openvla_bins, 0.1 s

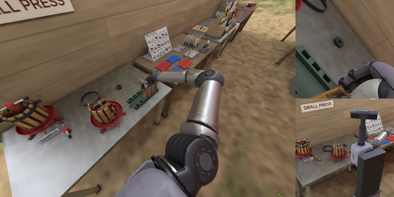R -23 -73 773, 0 62 79, -74 -53 42, 4, tips 13 31 105, 20 48 105, 5 47 105, -8 34 53. Base. Head -40 52. Camera 711, 0 -61 -79

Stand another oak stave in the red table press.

128 128 128 128 128 128 0 128 128 128 128 127 128 128 128 128 128 128 127 128 128 128 128 128
